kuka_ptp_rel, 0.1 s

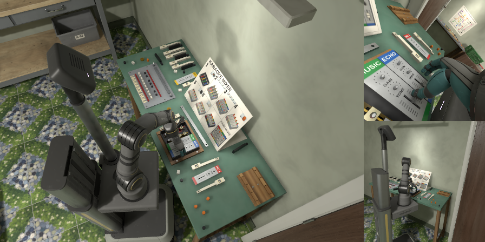R joints -46 12 12 127 -36 68 149, 294 179 57, 5 2 -100, 38 -93 0, 49, tips 13 8 105, 20 70 105, 6 69 105. Torso joints 502. Base. Camera 260 -355 1247, 4 51 -86, 100 -5 1

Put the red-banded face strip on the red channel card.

PTP_REL {A1 1.49, A2 -0.90, A3 -1.12, A4 0.09, A5 -0.97, A6 -0.28, A7 -2.92}
GRIP(48.6)
